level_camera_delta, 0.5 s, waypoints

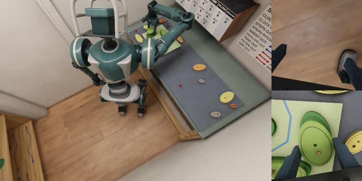R 66 890 943, 0 100 0, -70 0 71, 59. L -541 1433 670, -1 100 0, 100 1 -9, 110. Base. Camera 1773, -8 92 38, 100 8 0

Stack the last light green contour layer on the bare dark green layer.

R500512500500500500489 L500500500500500499500 B500500500
